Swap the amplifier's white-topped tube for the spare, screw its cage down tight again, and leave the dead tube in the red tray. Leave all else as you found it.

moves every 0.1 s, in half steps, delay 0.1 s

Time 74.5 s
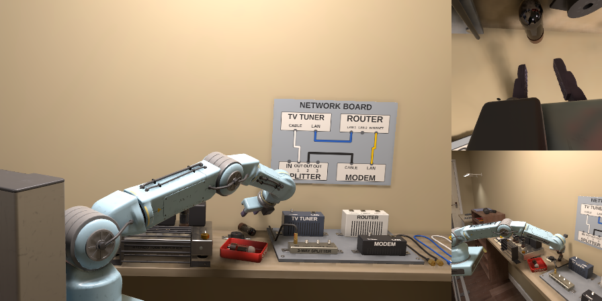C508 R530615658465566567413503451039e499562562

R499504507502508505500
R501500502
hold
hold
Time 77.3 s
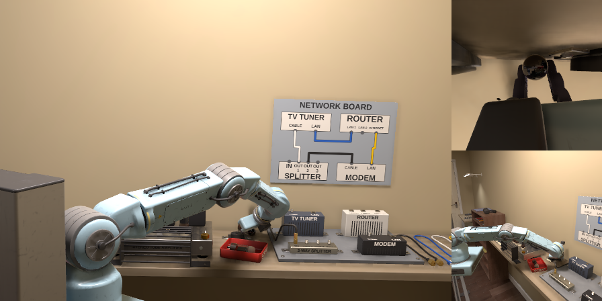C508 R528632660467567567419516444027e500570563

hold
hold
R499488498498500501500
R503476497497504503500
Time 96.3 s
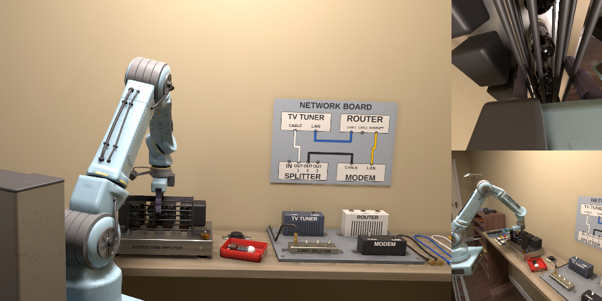C508 R454601612500600500503500400054e453502546

hold
R499502498
hold
hold
R500502500500500500513
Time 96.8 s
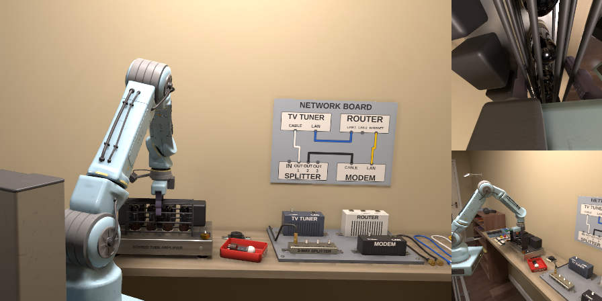C508 R454603612500600500503500400054e453503547

hold
hold
hold
R499492503
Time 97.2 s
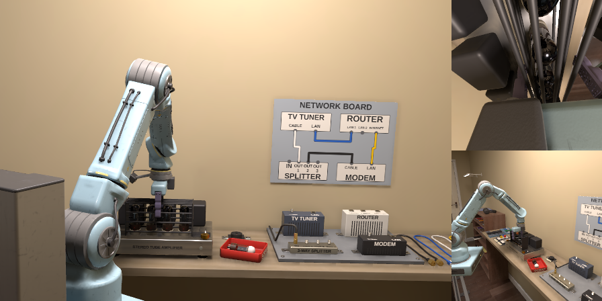C508 R454603612500600500503500400067e453503548

R499478507
R499458507502498499500
R497438503501496497500
R481432493506488493467
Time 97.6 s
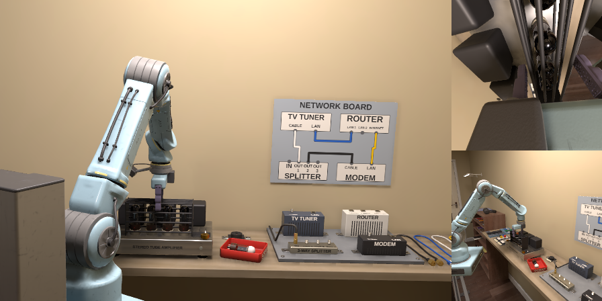C508 R454595613501600500505500400067e451500544

R453436479509478485500
R428452467511472480500
R415474462511470480500e448468449
R412500461509470481500e455478463
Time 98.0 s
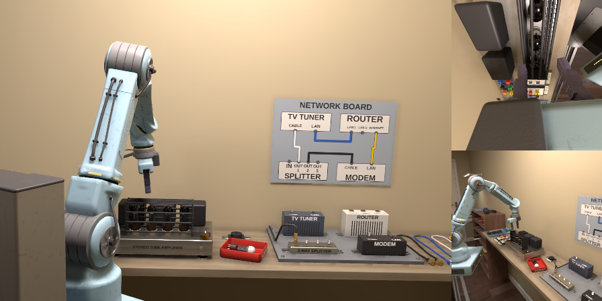C508 R442584608511599508522506403038e443494535

R415522462508472479500
R416540465506472480500
R424556468506474480500
R438572475504476480500
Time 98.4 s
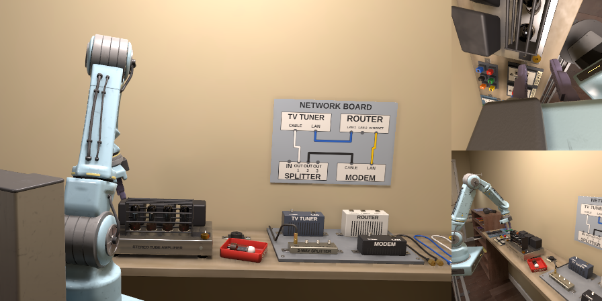C508 R423590600524596518543506410034e433490530

R450582481503478481500
R468580488503480483500
R486564498503486488500
R499546503501492493500
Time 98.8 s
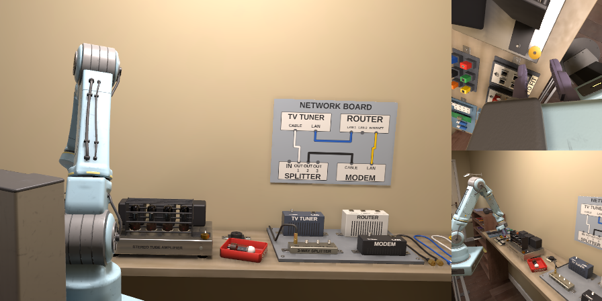C508 R414607596533591525558502418034e423495540

R504528505500494496500
R503514503
hold
hold
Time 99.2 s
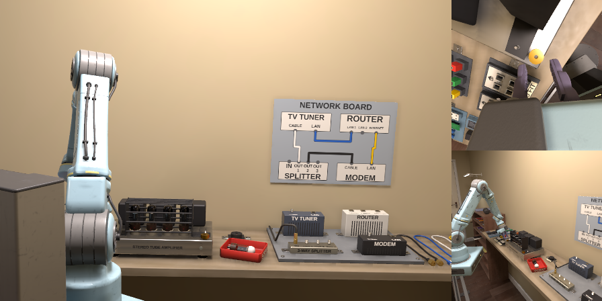C508 R415613597535590527561500420034e419498545

hold
R509514505
R517528508
R518530505499500498500
R513520499
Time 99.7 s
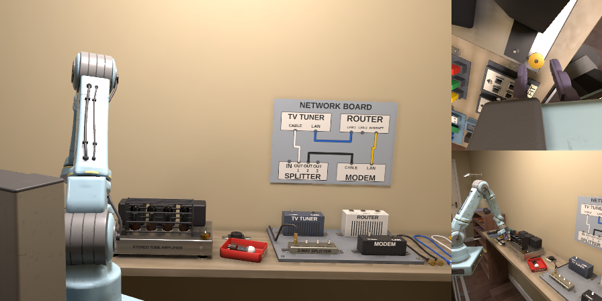C508 R416616598535590527561500420034e419500548

R505510498
hold
hold
R500500500500500500465
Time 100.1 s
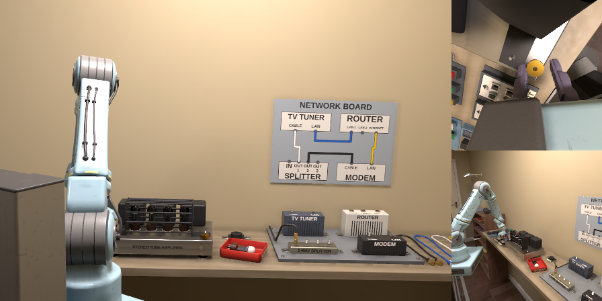C508 R418619598535590526561500420034e419502550

hold
hold
hold
hold
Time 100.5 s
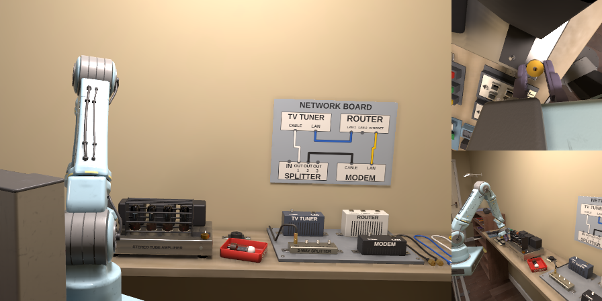C508 R418619598535590526561500420025e419502550

hold
R500498500
R501482502
R501468506
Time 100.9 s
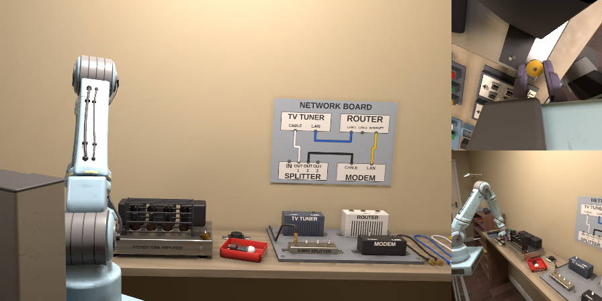C508 R418619598535590526561500420024e419501549

R499472522
R497484541
R497498543
R499506531
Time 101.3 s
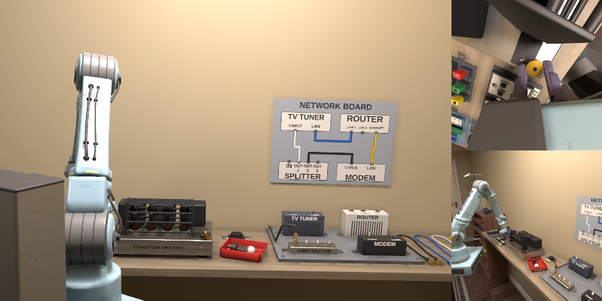C508 R418613604535590526560499420024e421501549

R498506516
hold
R500500500
Re508502503
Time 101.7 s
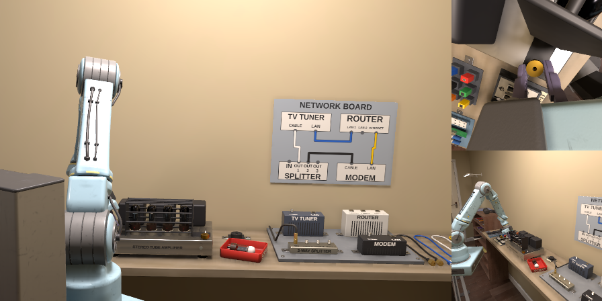C508 R418614607535590526560500420024e421502551

hold
R500500500
hold
R500506500
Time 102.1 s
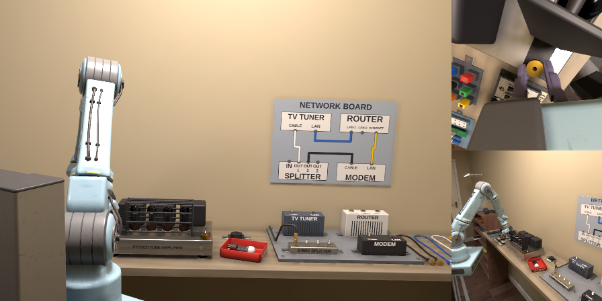C508 R417614607535590526561500420024e422502551

R501512502
hold
R500502504
R496500502
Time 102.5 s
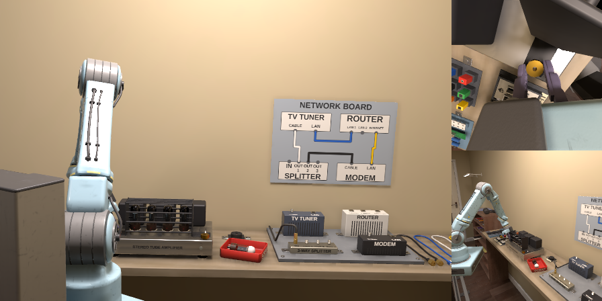C508 R418616608535590526561500420024e422503552

R496500500
R497500497
R500500496
R503500497
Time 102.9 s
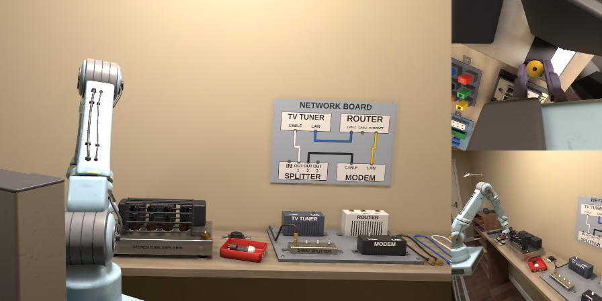C508 R417616608535590526561500420024e421503552

hold
R504500500
R503500503
R502500504
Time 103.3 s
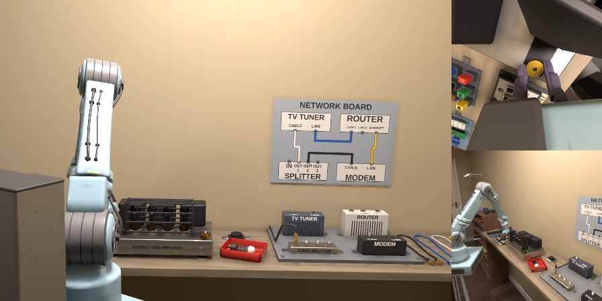C508 R418616608535590527561500421024e421503552

R499500503
R498504501
R499506498
R501506497
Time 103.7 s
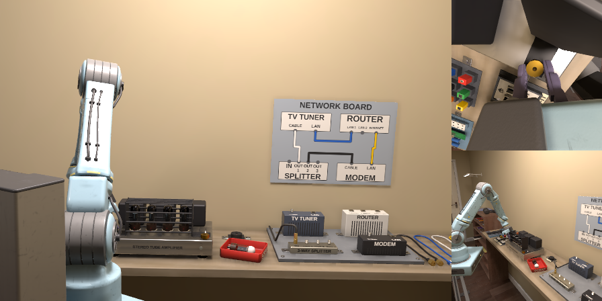C508 R417617608535590526560500420024e421504553

R500506500
hold
hold
R502504499500512500500
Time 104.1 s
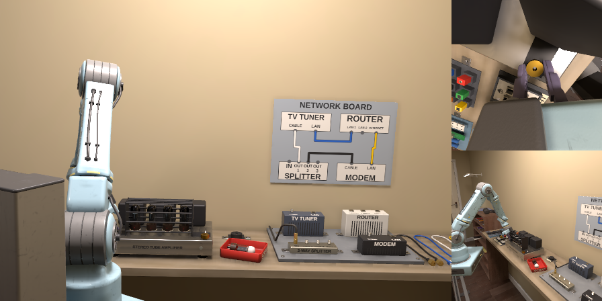C508 R417617608535590526561500420024e421504553

R503504501500526500500
R504504500500538500500
R504504500500542500500
R504504500500534500500
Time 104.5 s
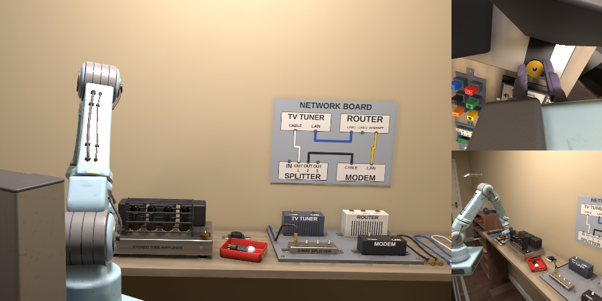C508 R418617608540590519543500410024e420505555

R502504499500522500510
R502504499500510500504
hold
hold
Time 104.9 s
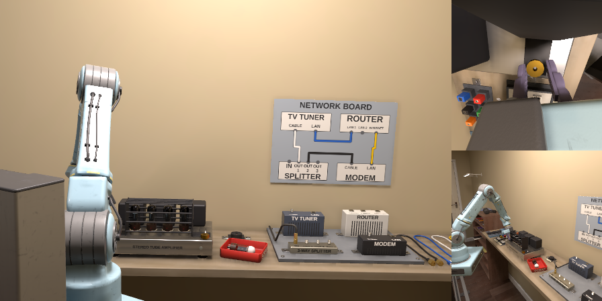C508 R418617608542590513530500405028e419507557

R497500497
R482500495
R467498491499502503500
R474498490
R499498494500500500500
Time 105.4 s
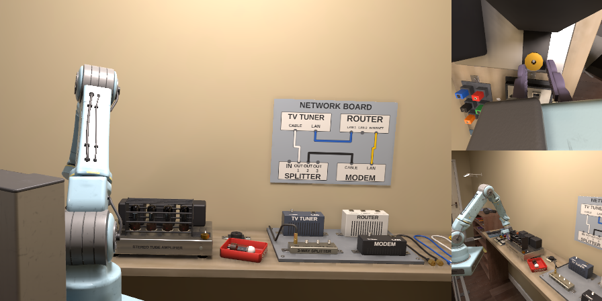C508 R415617607542590513529500404028e418507556

R537500505
R563502518
R551502521
R512500517
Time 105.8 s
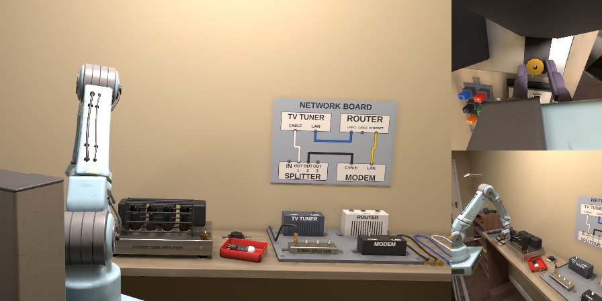C508 R420617608542590513529500404028e420507556

R461500502
R436500485
R451500478
R489500481
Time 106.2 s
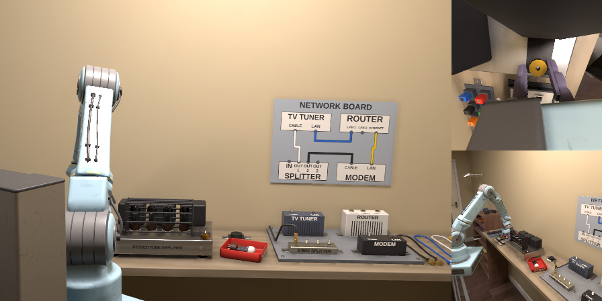C508 R416617608542590513529500404029e418508557

R538500496
R562500516
R551500521e531504510
R513500514
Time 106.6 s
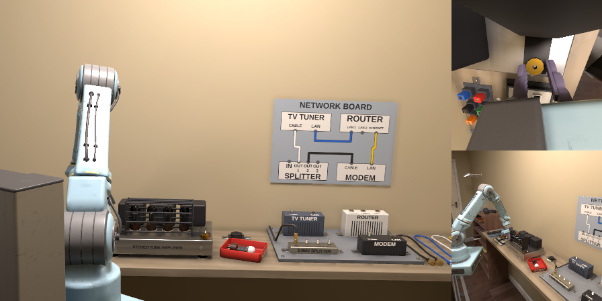C508 R420617609541590513530500405028e420507556

R461500502
R436500485
R453500478
R490500483
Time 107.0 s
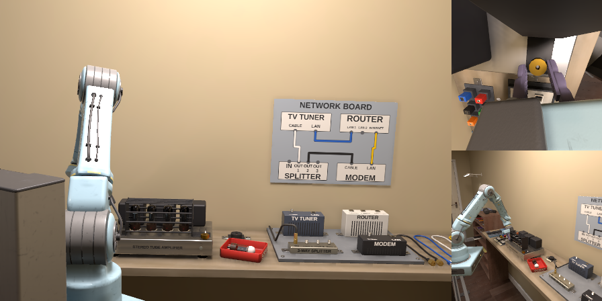C508 R416617608542590513529500404029e419508557

R539500500
R564500515
R550500519
R511500515
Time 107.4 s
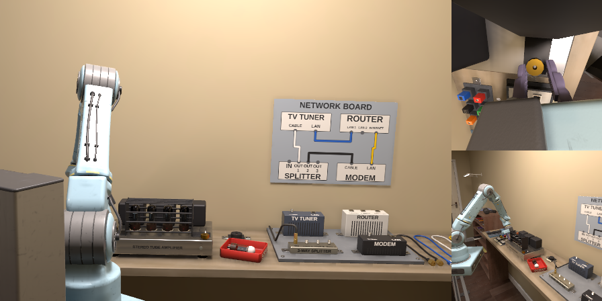C508 R420617608542590513530500405028e421507557

R461502502
R437500487
R453500478
R490500483
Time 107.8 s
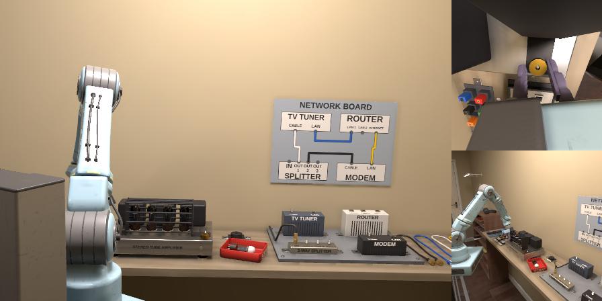C508 R416617608542590513529500404029e418508557

R539500498
R562500516
R550500519
R511500515
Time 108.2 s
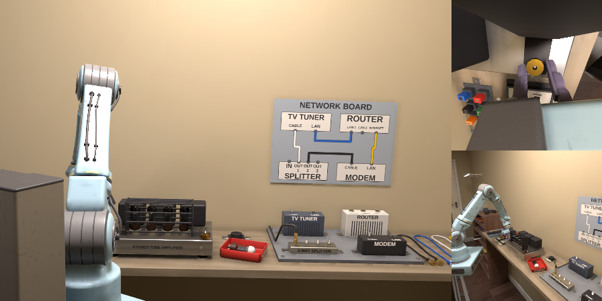C508 R420617609541590513530500405028e420507557

R461500502
R438500484e473504499
R453500478e482498495
R490500483
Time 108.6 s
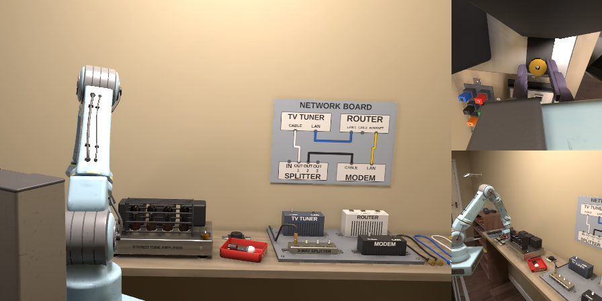C508 R416617608542590513529500404029e418508557

R537500499
R562500516
R551502521
R513500514
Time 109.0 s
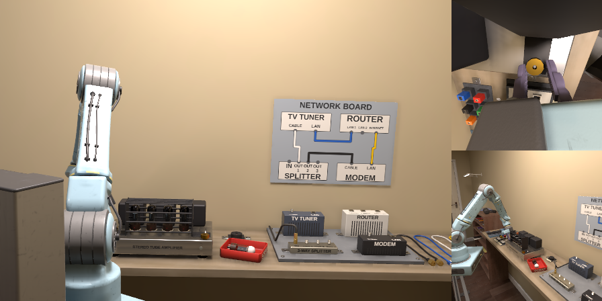C508 R420617608541590513530500405028e421507557

R461500502
R437500487
R450500487
R479500496
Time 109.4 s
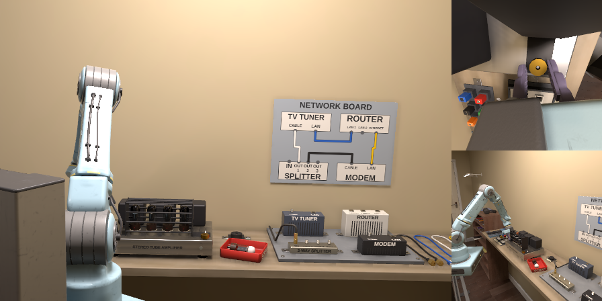C508 R416618608542590513529500404029e418508557

hold
hold
R502500490
R511500486
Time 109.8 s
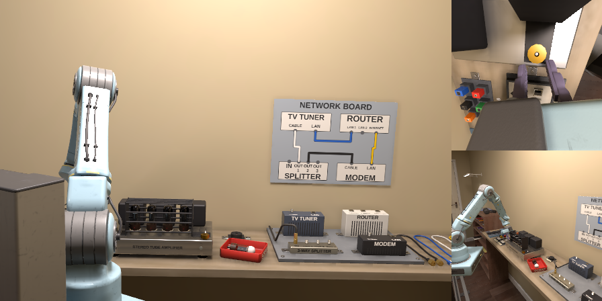C508 R413618608542590513529500404028e417508557

R539500498
R562500516
R551500521
R512500517
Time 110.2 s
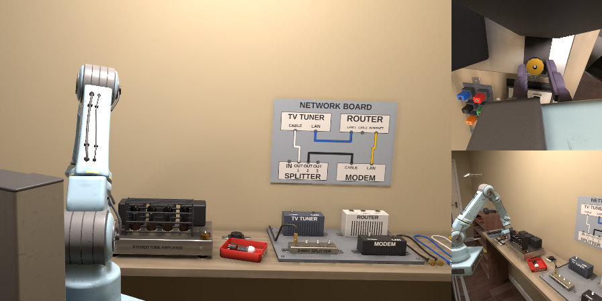C508 R420618608542590513530500404028e420507557

R461502502
R438500484
R453500478
R487500482
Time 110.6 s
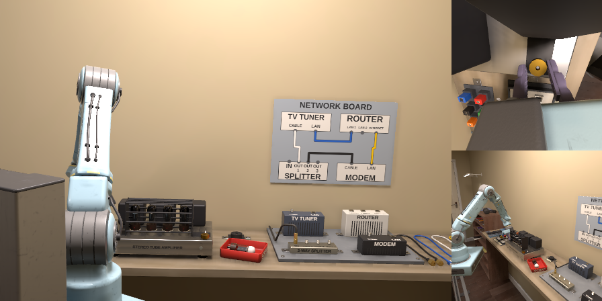C508 R416618608542590513529500404029e418508557

R537500499e523496498
R562500516e539500504
R551500521
R511500515
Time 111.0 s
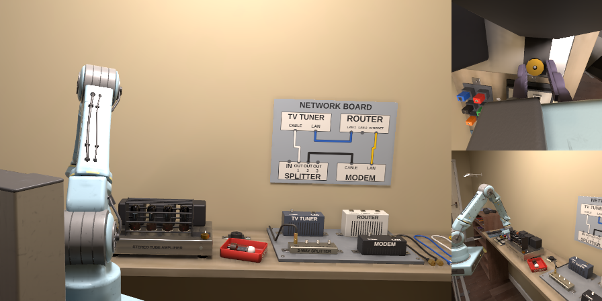C508 R420618609542590513530500404028e421507557

R461500502
R436500485
R453500478
R490500483
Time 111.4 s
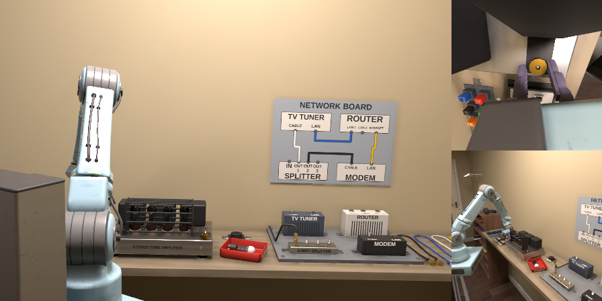C508 R416618608542590513529500404029e418508557

R539500498
R562500516
R551500521
R514500516
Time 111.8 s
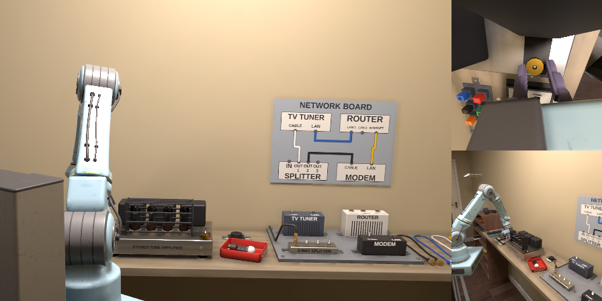C508 R420618608541590513530500405028e420507557

R461502502
R436500485
R453500478
R490500483
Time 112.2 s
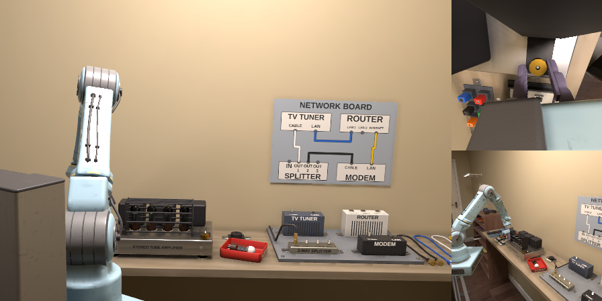C508 R416618608542590513529500404029e418508557

R537500499
R562500516
R556500521
R522502519
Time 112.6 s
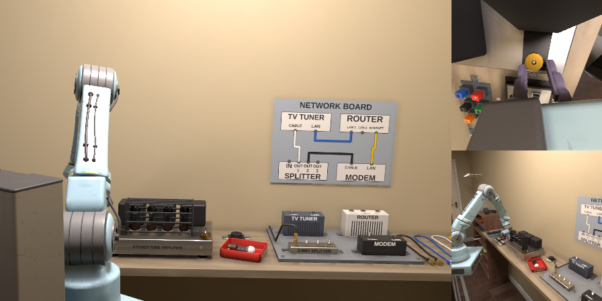C508 R419618608541590513530500405028e420507557

R461500502
R436500485
R448500477e480498496
R487500482
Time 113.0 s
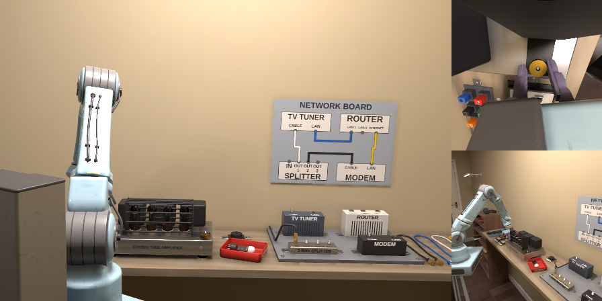C508 R416618608542590513529500404029e418508557

R539500498
R562500516
R556502521
R518502516
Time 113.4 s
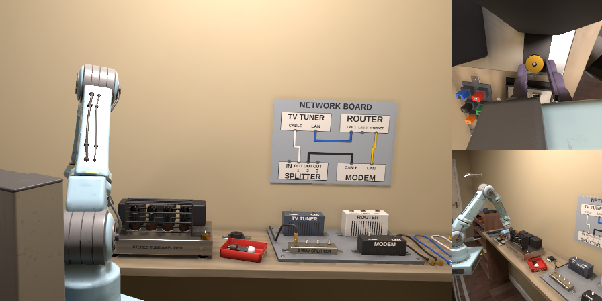C508 R419618608541590513530500405028e420507557

R461500502
R440500488500498500500
R464500488502484499500
R505500496502472499500
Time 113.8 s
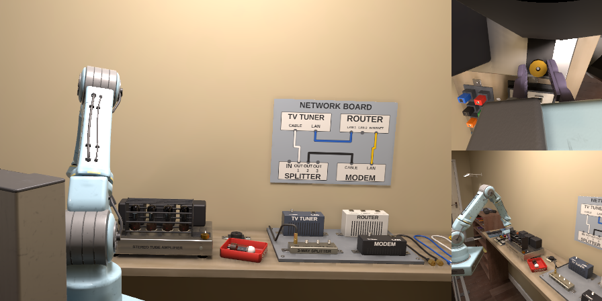C508 R417618609542590513530500405030e419508558

R520498500501470502500
R509500500499472503500
R498500496500472500500
R498500496500474500500
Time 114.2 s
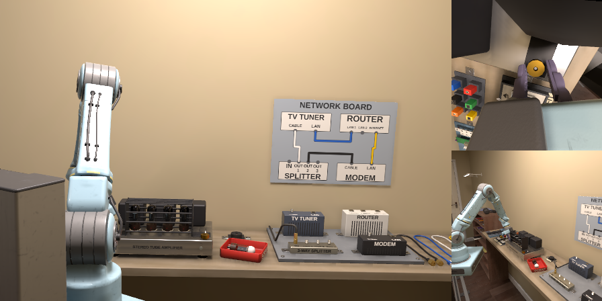C508 R418618608538590522549500413028e420506555

R498500496500476500500
R498500496500476500500
R499500498500486500500
R500500500500496500500
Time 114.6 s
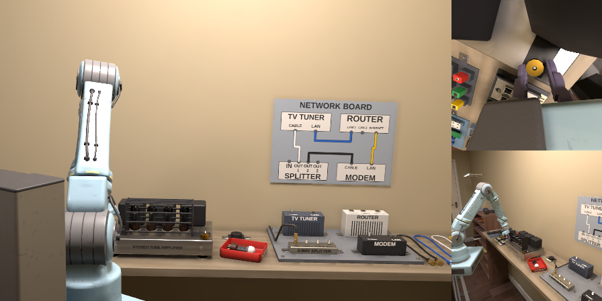C508 R417618607533590529565500424028e420504553

hold
R500498500500500500472
hold
R500500500
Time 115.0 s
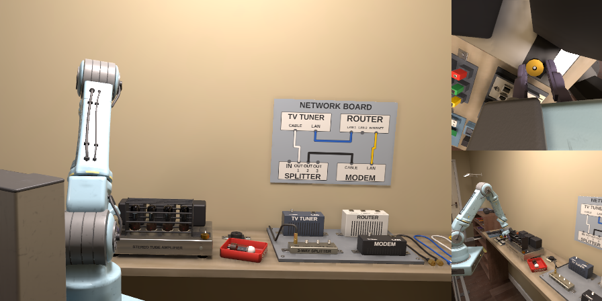C508 R417618607532590529567500426026e420504553

hold
hold
hold
R501500502500510500500
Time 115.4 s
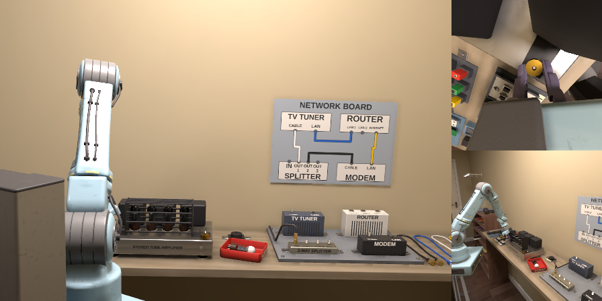C508 R417618607532590529567500426023e420504553

R501500502500524500500
R503500503500542500500
R505500502500558500500e499518522
R507500501500568500500
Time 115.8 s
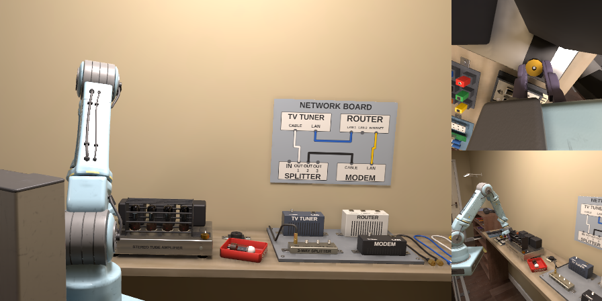C508 R417618607536590524555500416023e420505554

R509500500500572500500
R508500499500572500500
R507502497500568500500
R507502497500558500500
